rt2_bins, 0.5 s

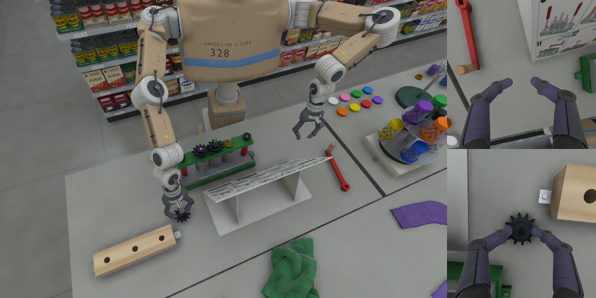R 573 -303 28, 24 6 -97, 25 -97 0, 30, tips 0 -23 146, 0 24 147. L 386 249 146, 19 -1 -98, -4 -100 0, 31, tips 0 24 146, 0 -23 146. Base. Camera 885 -230 944, -52 14 -84, 20 98 3

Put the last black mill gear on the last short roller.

0 112 134 205 128 128 114 225 128 128 128 128 128 128 128 128 128 128 128 128 192 128 128 128 128 128 128 128 128 128
